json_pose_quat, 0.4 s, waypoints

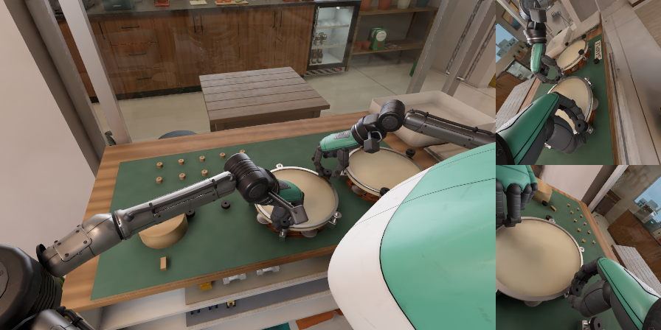R 607 -118 81, -1 0 -100, 66 75 -1, 17, tips 16 29 124, 24 62 125, 7 62 125, -10 43 56, -22 42 51. L 467 55 82, -1 1 -100, -50 86 1, 18, tips 14 -28 124, 23 -61 125, 6 -61 125, -10 -43 56, -22 -42 51. Base. Camera 112 214 569, 75 -16 -64, -22 -98 -1
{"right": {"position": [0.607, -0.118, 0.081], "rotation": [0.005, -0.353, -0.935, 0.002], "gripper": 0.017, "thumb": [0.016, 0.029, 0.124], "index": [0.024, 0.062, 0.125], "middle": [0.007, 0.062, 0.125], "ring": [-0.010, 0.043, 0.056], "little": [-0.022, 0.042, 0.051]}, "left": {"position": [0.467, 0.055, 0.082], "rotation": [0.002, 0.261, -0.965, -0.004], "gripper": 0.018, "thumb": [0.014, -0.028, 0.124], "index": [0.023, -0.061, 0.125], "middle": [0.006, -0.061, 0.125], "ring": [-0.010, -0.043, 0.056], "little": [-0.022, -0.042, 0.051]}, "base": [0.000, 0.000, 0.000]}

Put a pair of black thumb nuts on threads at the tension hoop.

{"right": {"position": [0.608, -0.117, 0.086], "gripper": 0.004, "thumb": [0.016, 0.031, 0.124], "index": [0.024, 0.061, 0.125], "middle": [0.007, 0.061, 0.125]}, "left": {"position": [0.467, 0.054, 0.080], "rotation": [0.002, 0.211, -0.978, -0.004], "gripper": 0.002, "thumb": [0.016, -0.049, 0.117], "index": [0.022, -0.052, 0.122], "middle": [0.006, -0.053, 0.121], "ring": [-0.010, -0.044, 0.055]}, "base": [0.000, 0.000, -0.001]}
